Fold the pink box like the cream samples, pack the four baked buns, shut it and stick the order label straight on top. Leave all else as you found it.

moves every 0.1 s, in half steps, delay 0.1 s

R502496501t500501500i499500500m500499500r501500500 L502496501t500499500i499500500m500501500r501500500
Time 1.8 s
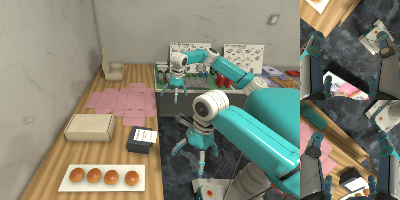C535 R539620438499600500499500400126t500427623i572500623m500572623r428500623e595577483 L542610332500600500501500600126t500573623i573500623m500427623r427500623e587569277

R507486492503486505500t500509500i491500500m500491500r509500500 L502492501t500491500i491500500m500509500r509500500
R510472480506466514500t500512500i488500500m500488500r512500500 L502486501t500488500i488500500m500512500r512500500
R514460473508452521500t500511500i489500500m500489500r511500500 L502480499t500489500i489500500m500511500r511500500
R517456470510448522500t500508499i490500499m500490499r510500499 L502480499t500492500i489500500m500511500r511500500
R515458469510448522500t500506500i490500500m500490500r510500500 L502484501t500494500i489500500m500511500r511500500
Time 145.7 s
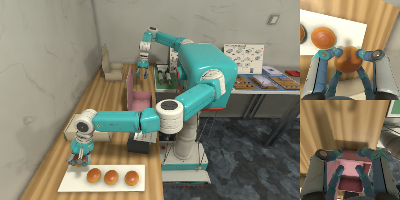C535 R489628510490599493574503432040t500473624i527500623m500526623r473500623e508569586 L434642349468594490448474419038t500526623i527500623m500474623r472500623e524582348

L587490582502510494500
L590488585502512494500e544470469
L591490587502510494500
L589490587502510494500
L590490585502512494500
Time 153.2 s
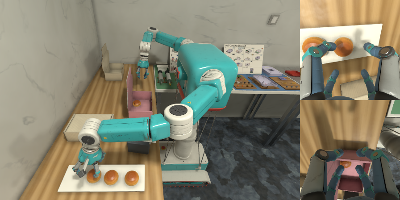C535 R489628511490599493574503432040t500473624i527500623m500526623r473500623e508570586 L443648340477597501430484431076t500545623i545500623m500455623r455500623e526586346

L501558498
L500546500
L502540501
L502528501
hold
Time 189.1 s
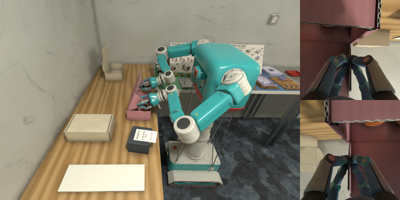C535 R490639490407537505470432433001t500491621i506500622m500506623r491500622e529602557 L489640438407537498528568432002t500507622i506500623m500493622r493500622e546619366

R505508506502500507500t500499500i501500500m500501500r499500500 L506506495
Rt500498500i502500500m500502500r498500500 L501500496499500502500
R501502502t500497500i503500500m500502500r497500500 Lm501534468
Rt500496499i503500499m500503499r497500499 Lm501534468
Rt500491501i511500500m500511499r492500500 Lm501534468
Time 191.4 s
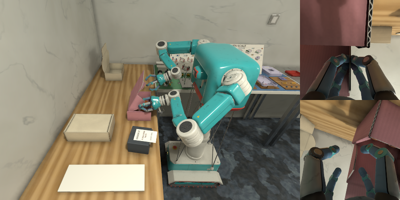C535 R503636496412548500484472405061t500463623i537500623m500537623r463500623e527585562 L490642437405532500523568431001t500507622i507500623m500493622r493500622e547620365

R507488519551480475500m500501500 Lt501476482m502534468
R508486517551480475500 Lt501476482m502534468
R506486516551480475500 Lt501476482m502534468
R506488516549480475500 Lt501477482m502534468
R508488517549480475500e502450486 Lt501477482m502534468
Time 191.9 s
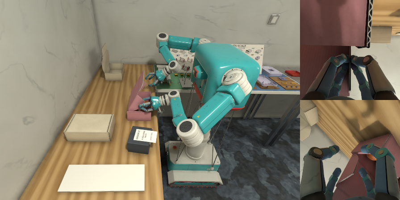C535 R505633501424564512502521402062t500462623i538500623m500538623r462500623e527572561 L490642437405532500523568431001t500507622i507500623m500493622r492500622e547620365

R507486519551478475500 Lt501477482m502534468e495498503
R504486516549478475500 Lt501477482m502534468
R494478513541480474500 Lt501477482m502534468
R486470513531482472500 Lt501477482m502534468
R470458510519482470500 Lt501477482m502534467
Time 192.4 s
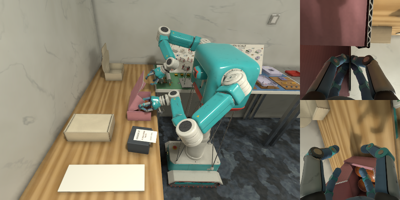C535 R505630506436572527529555422062t500462623i538500623m500538623r462500623e529560558 L490642437405531500523568431001t500507622i507500623m500493622r492500622e547619365

R457450506508482467500 Lt501477482m502534467
R442438500496484463500 Lt501477482m502534467
R430428496486488461500 Lt501477482m502534467
R429428487482490461500 Lt501477482m502534467
R436434475481490465500 Lt501477482m502534467
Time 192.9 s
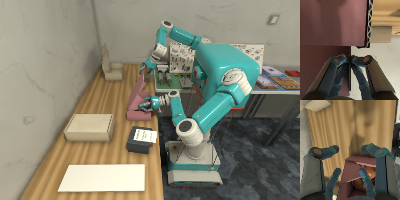C535 R490615506460590519556541428062t500462623i538500623m500538623r462500623e532554565 L490642437405532500523568431001t500507622i507500623m500493622r492500622e547619365

R453444455484490470500 Lt501477482m502534467
R466452438486492475500 Lt501477482m502534467
R480462419489496480500 Lt501477482m502534467
R491470404490498485500 Lt501477482m502534467
R499480396491498489500e499500398 Lt501477482m502534467
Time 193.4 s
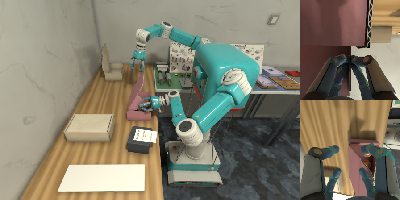C535 R481603490483598505568515428062t500462623i538500623m500538623r462500623e529555546 L490642437405532500523568431001t500507622i507500623m500493622r492500622e547619365

R506486395492498491500 Lt501477482m502534467
R514498396495500494500 Lt501477482m502534467
R520510397 Lt501477482m503534467r532500471
R516510430 Lt501477482m503534467
R508502473 Lt501477482m503534467
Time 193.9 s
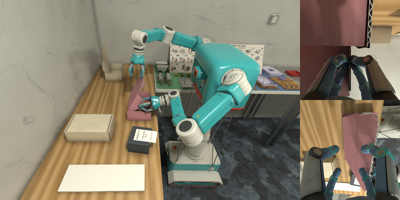C535 R484603462490599500569507428062t500462623i538500623m500538623r462500623e532558520 L490642437405532500523568431001t500507622i507500623m500493622r492500622e547619365

Lt501477482m503534467
Lt501477482m503534467
Lt501477483m503534467
R502502499 Lt501477483m503534467
R505510497500498500500 Lt501477483m503534467
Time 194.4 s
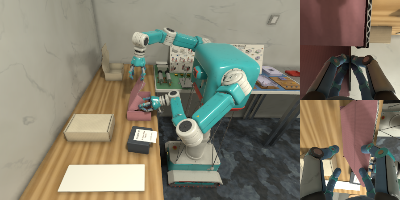C535 R484603461489599500569508428062t500462623i538500623m500538623r462500623e532558520 L490642437405532500523568431001t500507622i507500623m500493622r492500622e547619365

R516518496 Lt501477483m503534467
R526524497 Lt501477483m503534467
R529530500 Lt501477483m503534467
R527536500m500501500e492508521 Lt501477483m503534467
R519540499i501500500e494508513 Lt501476482i464500466m503534467r532500472
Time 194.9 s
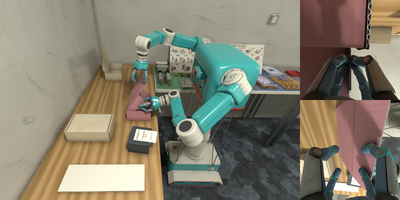C535 R489609460489599500570508429060t500462623i537500623m500536623r462500623e530560524 L490642437405532500523568431002t500508623i506500623m500493622r492500622e547619365

R513542500501500504500m500503500e494512513 Lt501476482m503534467
R506542502501500519500m500504501 Lt501476482m503534468
R502540501501500532500i502500501m500506501 Lt501476482m503534468
R502530501500498527500m500508502 Lt501476482m503534468
Rm500510503 Lt501476482m503534468
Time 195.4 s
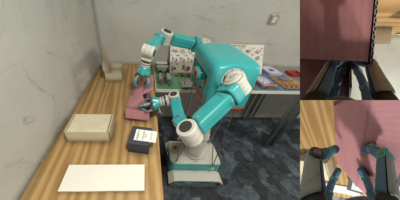C535 R490618460475597499568517428056t500462623i537500623m500532621r462500623e529561529 L490643437405531500522568430002t500508623i506500623m500493622r492500622e547620365

Rm500511503 Lt501475481m503534468
Rm500512503 Lt501476481m503534467
R504510499504500501500m500513502 Lt501476481m503534467
Rm500514502 Lt501476481m503534467
Ri501500500m500514502 Lt501476481m503534468
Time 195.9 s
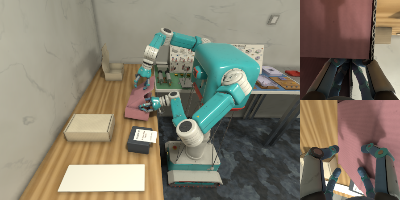C535 R490618460472596499567519428057t500462623i538500624m500533622r462500623e529561529 L490643437405531500522568430002t500508623i506500623m500493622r492500622e547620365

R506502500502498494500m500515502 Lt501475481m503534468
R507488498503500476500i500500499m500516502 Lt501475481m503534468
R507474498503500468500m500516502 Lt501475481m503534468
R505464497500498477500i499500500 Lt501475481m503533468
R501460498 Lt501475481m503534468
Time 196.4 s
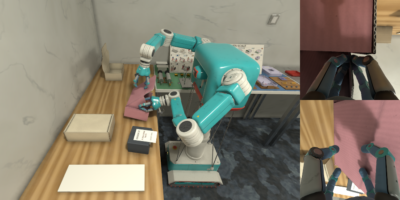C535 R490615460488599500569509428065t500462623i538500623m500541624r462500623e530562526 L490642437405531500522569431002t500508623i506500623m500493622r492500622e547619365

R494458498m500507500 Lt501476481m503533468
R484460499m500503500 Lt501476481m503533468
R471462500m500500499 Lt501476481m503533468
R463464504m500495499 Lt501476482m503533468
R459466513m500492499 Lt501476482m503534468
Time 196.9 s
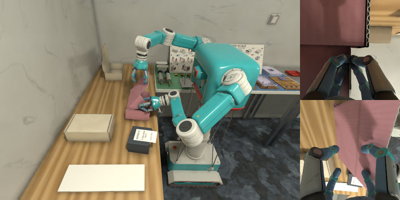C535 R485605460490599500570507429071t500462623i538500623m500547624r462500623e532559520 L490642437405531500523568431001t500507622i506500623m500493622r492500622e547619365

R461470534m500492499 Lt501477482m503534468
R468476566 Lt501477482m503534468
R475482593499500502500t500505500i495500500m500495500r505500500e482482591 Lt501477482m503534468
R489492603496500505500m500495500e483482624 Lt501477482m503534468
R500502606495500509500t500505500i495500500m500495500e489488638 Lt501477482m503534468
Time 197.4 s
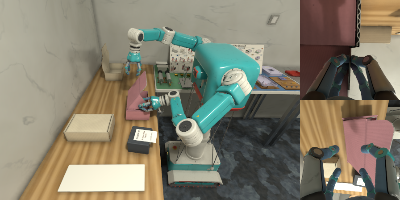C535 R476600476488599499570508429060t500465623i536500623m500538623r464500623e529556535 L490642437405532499523568431001t500507622i506500623m500493622r492500622e547619365

R510508607493498510500m500495500r503500500e502496644 Lt501477482m503534468
R514510608492498512500t500502499i496500499m500497499r503500499 Lt501477482m503534468
R515512606492498512500t500507498i489500497m500490498r510500498 Lt501477482m503534468
R513510589493498510500t500501500i499500500m500498500r501500500 Lt501477482m503534468
R509504548t500499501i502500501 Lt501477482m503534468
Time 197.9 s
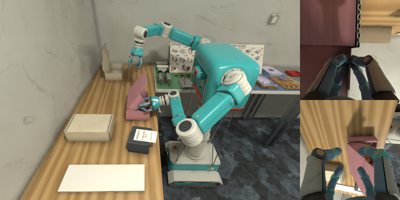C535 R478603505478597492570511429045t500471622i527500622m500530622r472500622e533557570 L490642437405532499523568431001t500507622i506500623m500493622r492500622e547619365

R503498511499500502500 Lt501477482m503534468
Lt501477482m503534468
Rt500499500 Lt501477482m503534468
Lt501477482m503534468
R505496497499498502500t500504500i496500500m500497500r502500500 Lt501477482m503534468
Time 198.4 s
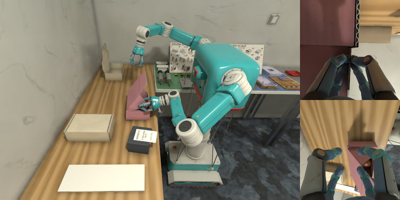C535 R478603508476597491570511429048t500469623i531500623m500531623r469500623e534557572 L490642437405532499523568431001t500507622i506500623m500493622r492500622e547619365

R526488481489492516500m500496500r504500500 Lt501477482m503534468
R551478461476484531500t500502500i498500500m500498500r501500500 Lt501477482m503534468
R567472449468478539500t500506498i490500497m500491498r509500498e531496559 Lt501477482m503534468
R568474445468478539500t500501500i499500500m500498500r501500500 Lt501477482m503534468
R564480439472480533500t500505499i493500498m500494499r506500499 Lt501477482m503534468
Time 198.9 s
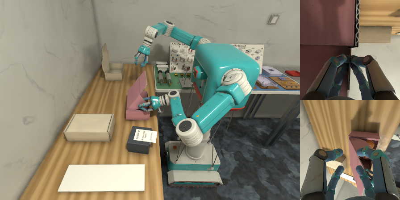C535 R488598499457586471575516436037t500474622i525500622m500525622r474500622e539556583 L490642437405532499523568430001t500507622i506500623m500493622r492500622e547619365

R555488433478482527500t500498501i503500501m500502501r498500501 Lt501477482m503534468
R546498422485490516500 Lt501477482m503534468
R537510411493496508500t500498501 Lt501477483m503534468
R525518414 Lt501477483m503534468
R513522427 Lt501477483m503534468
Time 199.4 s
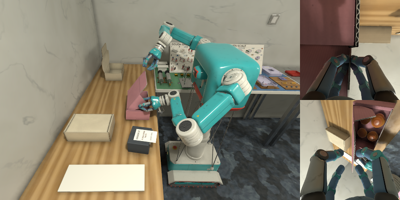C535 R501598478447572454578520441039t500474623i526500623m500526623r474500623e534559573 L490642437405532499523568431001t500507622i506500623m500493622r492500622e547619365

R499526448 Lt501477482m503534468
R483530466 Lt502477483m503534468
R476534474 Lt502477483m503534468
R475534478 Lt502477483m503534468
R485520487 Lt502477483m503534468
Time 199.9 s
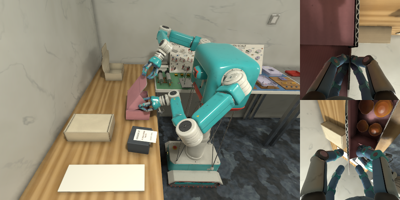C535 R497607466447572454578520441039t500474623i526500623m500526623r473500623e529564562 L490642437405532499523568431001t500507622i506500623m500493622r492500622e547619365

Lt502477483m503534468
R502498501 Lt502477483m503534468
Lt502477483m503534468
Rt500504500i497500500m500497500r502500500 Lt502477483m503534468
Rt500506500i495500500m500495500r504500500 Lt502477483m503534468
Lt502477483m503534468
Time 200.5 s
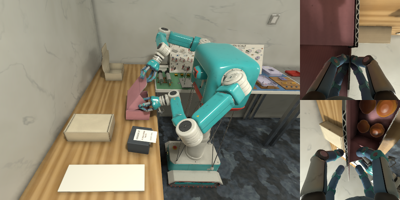C535 R496609465447572454578520441036t500476623i525500623m500525623r474500623e529565562 L490642437405532499523568431001t500507622i506500623m500493622r492500622e547619365

Rt500506500i495500500m500495500r504500500 Lt502477483m503534468
Rt500506500i495500500m500495500r504500500 Lt502477483m503534468
Rt500506500i495500500m500495500r504500500 Lt502477483m503534468
Rt500506500i495500500m500495500r504500500 Lt502477483m503534468
Rt500506499i495500500m500495500r504500500 Lt502477483m503534468
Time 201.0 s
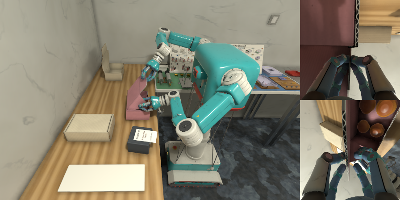C535 R496609465447572454578520441020t500484624i518500623m500518623r480500623e529565562 L490642437405532499523568431001t500507622i506500623m500493622r492500622e547619365

Rt500500499i495500500m500495500r504500500 Lt502477483m503534468
Ri495500500m500495500r504500500 Lt502477483m503534468
Rt500498500i495500500m500495500r505500500 Lt502477483m503534468
Ri495500500m500495500r505500500 Lt502477483m503534468
Ri494500500m500494500r505500500 Lt502477483m503534468
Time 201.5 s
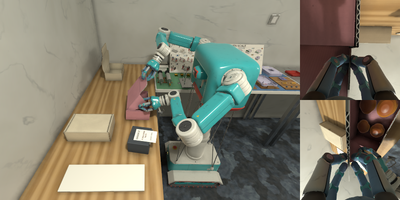C535 R496609465447572454578520441012t500485623i512500623m500511623r485500623e529565562 L490642437405532500523568430001t500507622i506500623m500493622r492500622e547619365

Ri494500500m500494500r505500500 Lt502477483m503534468
Ri494500500m500494500r500500499 Lt502477483m503534468
Rt500503499i495500497m500495497r505500498 Lt502477483m503534468
Rt500511494i484500488m500484488r517500490 Lt502477483m503534468
Rt500520488i472500477m500472477r529500480 Lt502477483m503534468
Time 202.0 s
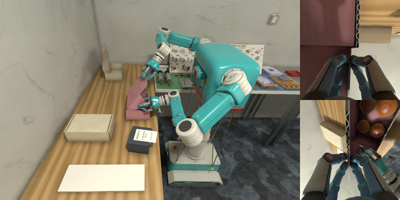C535 R496609465447572454578520441007t500486623i507500624m500507624r488500623e529565562 L490642437405532500523568430001t500507622i506500623m500493622r492500622e547619365

R502498501499500502500t500524483i466500467m500466467r535500470 Lt502477483m503534468
R504504501499500516500t500521485 Lt502477483m503534468
R508512502499500533500 Lt502477483m503534468
R510516501496500541500 Lt502477483m503534468
R508518500496500543500 Lt502477483m503534468
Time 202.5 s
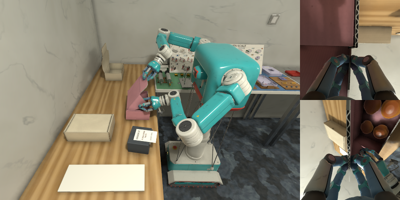C535 R497610465437562453574531441001t500491621i506500622m500506622r491500622e528569562 L490642437405532500523568430001t500507622i506500623m500493622r492500622e547619365

R506522502498500541500 Lt502477483m503534468
R502524501499500539500 L502494501501500502500t502477483m503534468
R502524501498500537500 Lt502477483m503534468
R502526499498500535500 Lt502477483m503534468
R502526499499500533500t500519486r532501472 Lt502477483m503534468
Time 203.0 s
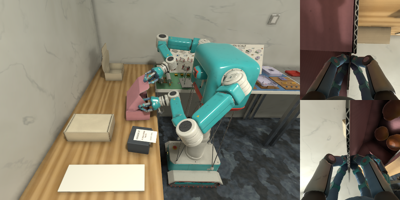C535 R497615465420535451560553440001t500491621i506500622m500506622r491500622e527581560 L490642437405532499524568431001t500507622i506500623m500493622r492500622e547619365

R504528499499500531500e499540483 Lt502477483m503534468
R502528499500502527500 Lt502477483m503534468
R501530498501502525500 Lt502477483m503534468
R498530499500500523500 Lt502477483m503534468
R496530499500500521500 Lt502477483m503534468
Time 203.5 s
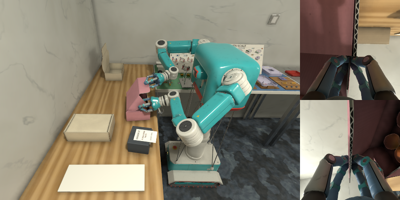C535 R498620465413511451543566438001t500491620i506500622m500506622r490500622e527591558 L489643436405532498524568431001t500507622i506500623m500493622r492500622e547619365

R496522499502502513500t500518487i466501467r532501472 Lt502477483m504534468
Lt502477483m504534468
Ri466501467m500466467r532501472 Lt502477483m504534468
Ri466501467r532501473 Lt502477483m504534468
R498510499502500499500i466501467r532501473 Lt502477483m504534468
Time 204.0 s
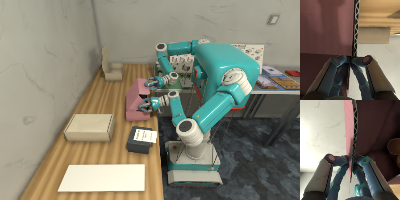C535 R498622465413502451536569438001t500491620i506500622m500506622r490500622e527594556 L489643436405532498524568431001t500507622i506500623m500493622r492500622e547619365

R496516501500500513500t500518488i466501467r532502473 Lt502477483m504534468
R494522500500502529500i466501467r532502473 Lt502477483m504534468
R492524500499502539500t500517488i466502467r532502473 Lt502477483m504534468
R492522498497502539500t500514491i471502475m500471475r527502480e505536474 Lt502477483m504534468
R498512499499500516500t500506497i487501492m500487492r512501494 Lt502477483m504534468
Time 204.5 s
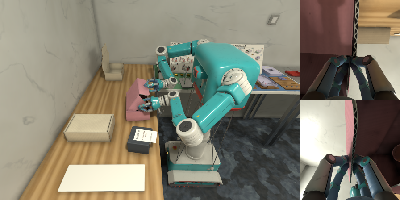C535 R497624465415480451519574436001t500491621i506500622m500506622r490500622e528601553 L489643436405532498524568431001t500507622i506500623m500493622r492500622e547619365

R502500501503500488500t500499500i501500500m500501500r499500500 Lt502477483m504534468
R504490499505502476500t500498500i502500500m500502500r498500500 Lt502477483m504534468
R504488499506502473500t500497500i503500500m500503500r497500500 Lt502477483m504534468
R502486499505500470500t500497499i503500499m500503499r496500500 Lt502477483m504534467
R502484499505500470500t500487501i515500500m500516500r487500501 Lt502477483m504534467
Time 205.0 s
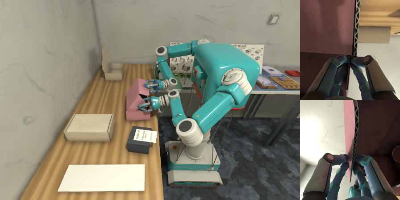C535 R497624465413490451527573437008t500488621i509500623m500509623r488500622e528597555 L490642437405532499524568431001t500507622i506500623m500493622r492500622e547619365

R502482501505500468500t500481501i517500500m500518500r482500500 Lt502477483m504534467
R502482501503500468500t500480501m500515500r482500500 Lt502477483m504534467
R502482501503500468500t500485501r486500500e496456507 Lt502477483m504534467
R504482499503500468500t500493501i507500501m500506501r488500500e496456505 Lt502477483m504534467
R518480501503500468500t500502501 Lt502477483m504534467
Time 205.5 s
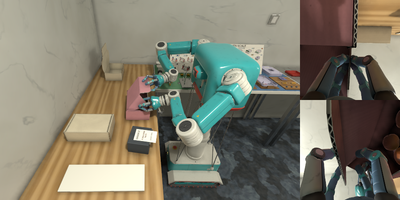C535 R498620465414517451547564439048t500465622i525500623m500526623r468500622e527587558 L490642437405531499523568431001t500507622i506500623m500493622r492500622e547619366

R536484504505500468500t500500501i504500500m500504500r498500500 Lt502477483m504534467
R544482505505502468500t500504499i497500498m500497498r509500499 Lt502477483m504534467
R542480500508506467500t500503500i503500500m500503500r505500501 Lt502477483m504534467
R518468495514512465500 Lt502477483m504534467
R493454488521520462500t500503500r500500501 Lt502477483m504534467
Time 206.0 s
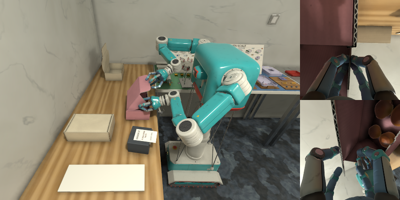C535 R506616466423545456563550441049t500467623i529500623m500529623r468500623e526576557 L490642437405531499523568431001t500507622i506500623m500493622r492500622e547619365

R472444481526524460500t500501500 Lt502477483m504534467
R465442477529526458500t500497500i504500500m500504500r498500500 Lt502477483i464500465m504534467
R462448479527524456500t500494500i506500500m500506500r495500500 Lt502477483m504534467
R464458481526520455500i506500500 Lt502478483m504534467
R464480487520514452500i505500500r496500500 Lt502478483m504534467
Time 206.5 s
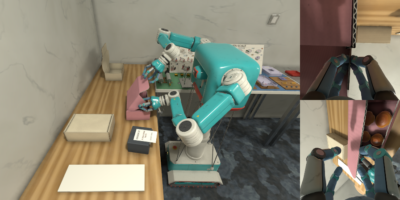C535 R498604461441579486568540438057t500464623i536500623m500535623r465500623e528561540 L490642437405531499523568431001t500507622i506500623m500493622r492500622e547619365

R464500489513508448500 Lt502478483m504534467
R464514494507504446500i501500500 Lt502478483m504534467
R464520496507502448500i499500500 Lt502478483m504534467
R475516499504500464500 Lt502478483m504534467
Lt502478483m504534467
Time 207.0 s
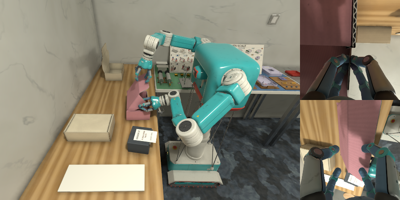C535 R489607459484599499577512438061t500463623i539500623m500537623r462500623e529565524 L490642437405531499523568431001t500507622i506500623m500493622r492500622e547619365

Lt502478484m504534467
Lt502478484m504534467
R500498500500500500500 Lt502478484m504534467
R503508503499502498500 Lt502478484m504534467
R510520507499502496500 Lt502478484m504534467
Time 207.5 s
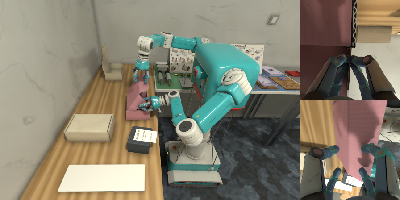C535 R489607459486599499578510438061t500463623i538500623m500537623r462500623e529566524 L490642437405531499523568431001t500507622i506500623m500493622r492500622e547619365

R514528508501502496500 Lt502478484m504534467
R513532506501502496500 Lt502478484m504534467
R510534503501500498500 Lt502478484m504534467
R504536501499500502500 Lt502478484m504534467
R498536501499500516500 Lt502478484m504534467
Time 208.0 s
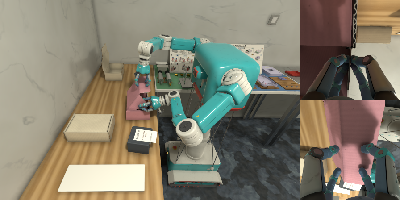C535 R492616461489599499577507437061t500463623i538500623m500537623r462500623e528571527 L490642437405531499523568431001t500507622i506500623m500493622r492500622e547619365

R494534500499500533500m500501500 Lt502478484m504534467
R496524501497500530500 Lt502478484m504534467
R498512501 Lt502478484m504534467
R500504500501500504500e500498500 Lt502478484m504534467
R500504500e501496498 Lt502478484m504534467
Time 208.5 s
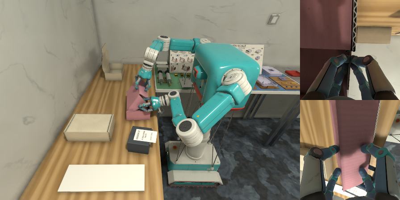C535 R490621461472596497575519436061t500462623i538500623m500537622r462500623e527572532 L490642437405532499523568431001t500507622i506500623m500493622r492500622e547620366

Lt502478484m504534467
Lt502480486i467500470m502532472r529500476
Rm500502502 Lt501490495i482500489m502516490r515500491
L502496501t500501500i501500500m500499500r499500500
L504498501t500502500i501500500m500498500r498500500
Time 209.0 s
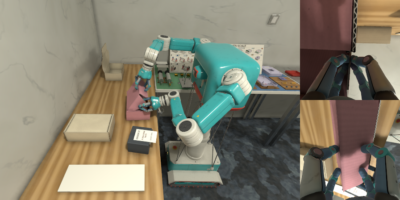C535 R490621461472596497575519437061t500462623i538500623m500537622r462500623e527572532 L490642437405531499523568431002t500508623i507500624m500492623r492500623e547619366

L504500499t500502499i502500499m500497499r497500499
Lt500503499i503500499m500497499r496500499
Rm500502501 L502500499t500505499i507500499m500494500r494500500
L521498500t500506500i508500499m500493501
L546496499t500502501i505500500r497500501
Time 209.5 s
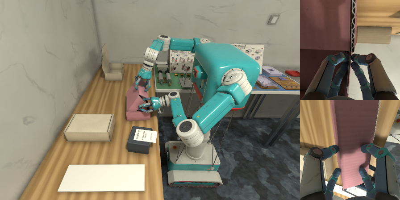C535 R490621461472596497575519437062t500462623i538500623m500538623r462500623e527572532 L490643437405530500522569431013t500514622i513500623m500487622r487500622e548620365

L555492491500500494500t500503501i504500501m500492501r496500501
L550490479502500486500i503500500m500493500
L536488463498500477500t500511500i510500500m500485499r489500500e511472464
L523484450495502467500t500511500i511500500m500487498r489500500e508450452
Rm500499500 L512484458482508468500i509500500m500488498e500440458
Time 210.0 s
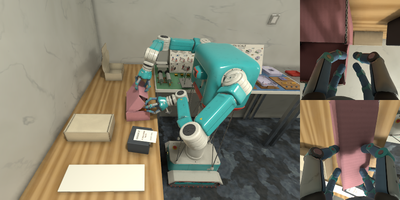C535 R490622461472596497575520437064t500462623i538500623m500540624r462500623e527572532 L502641431410543500531565430035t500522623i521500623m500474623r479500623e551616357

L503488474466516473500m500498500
L498490487457522477500m500503501
L497492489452524478500m500505501
Rm500498500 L497492489452526480500
Rm500498499 L496492491452526480500
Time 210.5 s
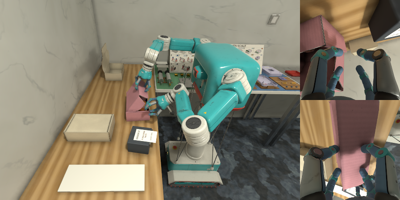C535 R490622461472596497575520437064t500462623i538500623m500540624r462500623e527572532 L503639425422562495529529409044t500528623i528500623m500470623r472500623e546601355

Rm500497499 L496492491452524480500
L496490491450524479500
L496492491450526479500
Rm500497500 L496492491450526479500
Rm500496500 L496492491452524478500e476458526
